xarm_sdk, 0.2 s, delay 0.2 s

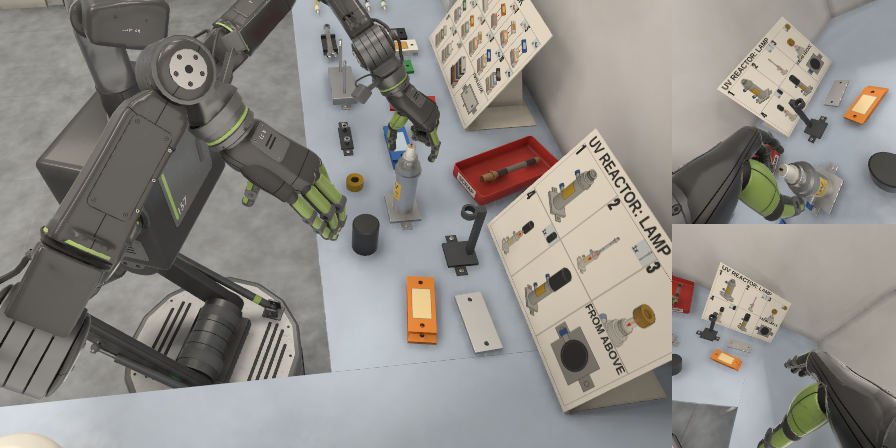R 359 -170 416, 0 0 -100, 100 0 0, 96, tips 15 -12 123, 21 106 124, 4 106 125, -13 107 122, -28 104 102. L 473 221 180, -2 -3 -100, -99 16 1, 45, tips 15 -7 125, 15 -89 125, 6 -44 70, -10 -41 61, -21 -39 56. Base. Camera 524 -582 937, -16 60 -78, 97 25 0
right.set_servo_cartesian([359.4, -169.6, 415.8, -179.9, 0.1, 90.0])
right.set_gripper_position(850)
right.move_thumb(14.9, -12.0, 123.1)
right.move_index(21.1, 105.7, 124.2)
right.move_middle(4.0, 106.3, 125.3)
right.move_ring(-12.5, 106.7, 121.6)
right.move_little(-28.2, 104.4, 102.2)
left.set_servo_cartesian([472.7, 221.4, 180.0, 179.3, -1.6, -99.3])
left.set_gripper_position(395)
left.move_thumb(15.5, -6.7, 124.7)
left.move_index(15.0, -88.8, 124.5)
left.move_middle(6.0, -43.8, 70.2)
left.move_ring(-9.9, -40.9, 61.2)
left.move_little(-21.5, -39.1, 55.9)
base.move(0.0, 0.0, 0.0)

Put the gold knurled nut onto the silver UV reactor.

right.set_servo_cartesian([359.3, -169.7, 415.9, -179.9, 0.1, 90.0])
left.set_servo_cartesian([472.7, 221.5, 184.0, 179.3, -1.7, -98.8])
left.set_gripper_position(386)
left.move_thumb(15.6, -6.5, 124.8)
left.move_index(14.8, -87.1, 124.9)
left.move_middle(6.2, -44.0, 74.0)
left.move_ring(-9.9, -41.1, 65.3)
left.move_little(-20.8, -38.8, 59.2)
